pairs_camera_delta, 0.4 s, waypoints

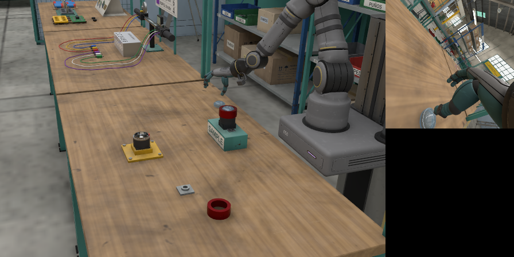R 84 -152 1679, -24 71 66, -87 -47 18, 58, tips 13 4 105, 20 74 105, 5 75 105. Base. Camera 653, 2 -91 -42

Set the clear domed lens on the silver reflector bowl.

position x=+36 y=-2 z=+24 rotation rx=-1.2 ry=+6.0 rz=+3.2 grip=-1 thumb thumb_x=+0 thumb_y=+0 thumb_z=+0 index index_x=+0 index_y=+0 index_z=+0 middle middle_x=+0 middle_y=+0 middle_z=+0 | base forward=+0 left=+0 turn_left=+0.0
